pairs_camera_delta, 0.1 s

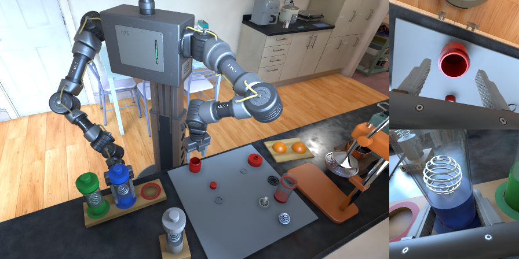R -276 270 888, 38 83 -41, -90 24 -35, 56. L 4 124 1010, -5 76 65, 86 -29 41, 71. Base. Camera 835, 5 -76 -65

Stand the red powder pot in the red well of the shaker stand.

R: position x=+0 y=+0 z=+0 rotation rx=+0.1 ry=+0.0 rz=+0.0 grip=-10 | L: position x=+0 y=+3 z=+2 rotation rx=+0.0 ry=+0.1 rz=+0.1
